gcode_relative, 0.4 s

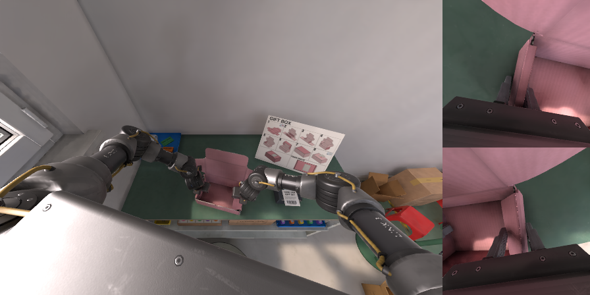R 430 8 833, 16 14 -98, 13 -98 -12, 39. L 429 229 800, 23 0 -97, 2 -100 0, 22. Base. Camera 118 21 1625, 60 18 -78, 29 -96 0

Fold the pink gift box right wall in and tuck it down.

T1 G91 G1 X5.2 Y-6.5 Z-24.7 A-5.5 B-4.1 C-4.9 S15.5
